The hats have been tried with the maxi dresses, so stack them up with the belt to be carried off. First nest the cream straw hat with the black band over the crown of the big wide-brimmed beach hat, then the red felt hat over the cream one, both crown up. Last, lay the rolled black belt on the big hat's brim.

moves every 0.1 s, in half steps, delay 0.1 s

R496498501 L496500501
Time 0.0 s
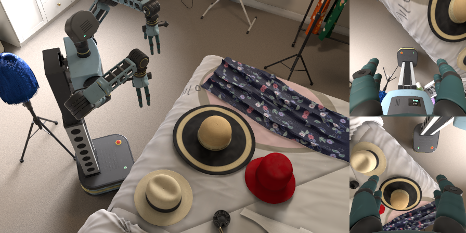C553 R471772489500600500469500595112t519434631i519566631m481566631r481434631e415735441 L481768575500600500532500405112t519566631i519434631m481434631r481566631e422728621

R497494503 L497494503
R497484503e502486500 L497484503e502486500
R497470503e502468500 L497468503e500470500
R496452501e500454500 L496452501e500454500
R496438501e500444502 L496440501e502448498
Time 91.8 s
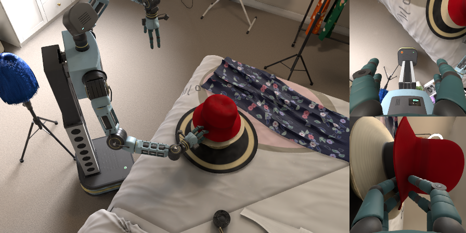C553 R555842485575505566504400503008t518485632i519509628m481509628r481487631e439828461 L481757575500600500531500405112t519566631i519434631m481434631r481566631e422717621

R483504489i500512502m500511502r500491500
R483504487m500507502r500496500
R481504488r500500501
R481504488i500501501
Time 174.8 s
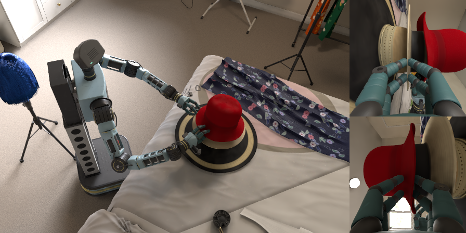C553 R556841484579495562501600506015t519485631i519516631m481516631r481484631e441871450 L549855528577507436505400495000t518506631i519493631m481493631r481506630e445848608

hold
R491500498498500502500
R488502494495500505500
R484504491494500508500
R484504491492500510500
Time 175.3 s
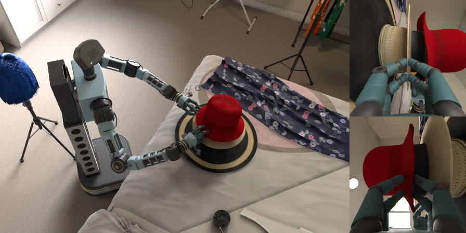C553 R555841483579498562500600505015t519485631i519516631m481516631r481484631e440870449 L549855528577507436505400495000t518506631i519493631m481493631r481506630e445848608

R481504490494500510500
R481504490494500508500
R479506488494500508500
R478504486
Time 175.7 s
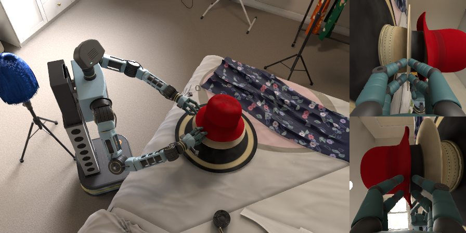C553 R552842481579504562494600501015t519485631i519516631m481516631r481484631e438868446 L549855528577507436505400495000t518506631i519493631m481493631r481506630e445848608

R469502480497500503500
R459500472
R449498466
R449498466
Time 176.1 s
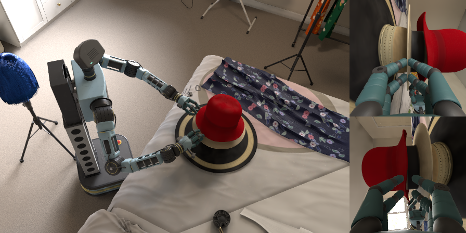C553 R547843477579507561492600499015t519485631i519516631m481516631r481484631e434868444 L549855528577507436505400495000t518506631i519493631m481493631r481506630e445848608

R464498477
R481498490
R493498497
hold
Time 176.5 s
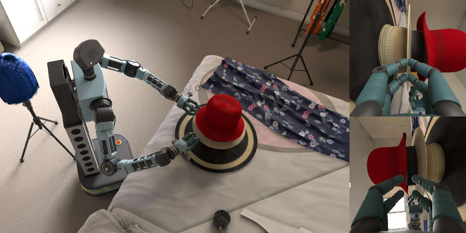C553 R542843473579507561492600499015t519485631i519516631m481516631r481484631e428870444 L549855528577507436505400495000t518506631i519493631m481493631r481506630e445848608

hold
Lt500485493i500524486m500525485r500480489
Lt500495498i500509496m500509496r500493497
Lt500501500i500499500m500499500r500501500
Lt500503500i500497500m500497500r500503500
Lt500505500i500495500m500495500r500505500
Lt500507499i500494499m500494499r500507500
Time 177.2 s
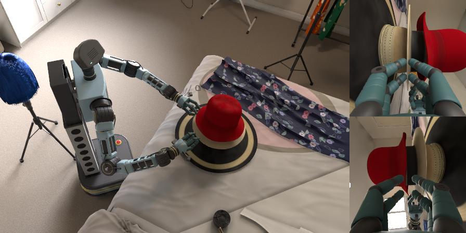C553 R542843473579507561492600499015t519485631i519516631m481516631r481484631e428870444 L549855528577507436505400495002t518509631i519490631m481491631r481509630e445848608

hold
Lt500503500i500498500m500497500r500503501
hold
hold
R489494486507506503500t500487500i500512500m500512500r500488500 Lt500499500
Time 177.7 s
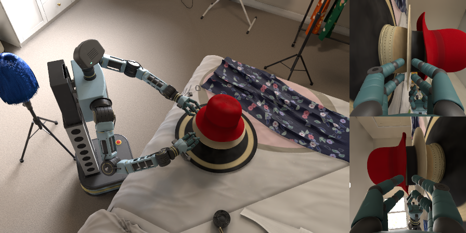C553 R542843473579507561492600499015t519485631i519516631m481516631r481484631e428870444 L549855528577507436505400495013t518515631i519486631m481486631r481515631e445848608

R481490469514512507500t500475500i500524500m500524500r500476500
R472484449523518509500t500465500i500534500m500535500r500465500
R467482438525522513500t500465500i500537500m500537499r500463499
R464480432529524512500m500527499r500473499
